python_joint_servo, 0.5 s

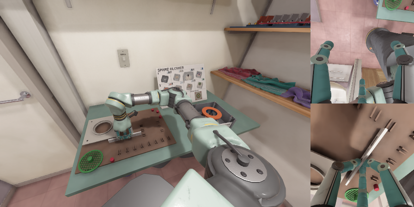R joints 79 39 -79 109 -137 118 53, 471 -176 34, 0 0 -100, -92 40 0, 1, tips 0 -12 146, 6 4 145, -5 4 145. L joints 131 54 -83 116 -108 148 -65, 319 266 346, 0 0 -100, 22 -98 0, 142, tips 0 82 147, 71 -41 147, -71 -41 147. Torso joints 327. Base. Head -42 36. Camera 91 -58 528, 60 -54 -59, -67 -74 0
right.servo_j([1.372, 0.683, -1.386, 1.899, -2.394, 2.053, 0.918])
right.gripper.move(0.001)
right.move_thumb(0.000, -0.012, 0.146)
right.move_index(0.006, 0.004, 0.145)
right.move_middle(-0.005, 0.004, 0.145)
left.servo_j([2.283, 0.948, -1.450, 2.032, -1.891, 2.583, -1.141])
left.gripper.move(0.142)
left.move_thumb(0.000, 0.082, 0.147)
left.move_index(0.071, -0.041, 0.147)
left.move_middle(-0.071, -0.041, 0.147)
torso.move(0.327)
base.move(0.000, 0.000, 0.000)
head.move(-0.731, 0.628)

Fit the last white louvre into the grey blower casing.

right.servo_j([1.422, 0.875, -1.266, 2.079, -2.362, 2.225, 1.271])
right.gripper.move(0.021)
right.move_thumb(0.000, 0.009, 0.133)
right.move_index(-0.019, -0.011, 0.124)
right.move_middle(0.020, -0.012, 0.123)
left.servo_j([2.283, 0.948, -1.449, 2.033, -1.891, 2.583, -1.140])
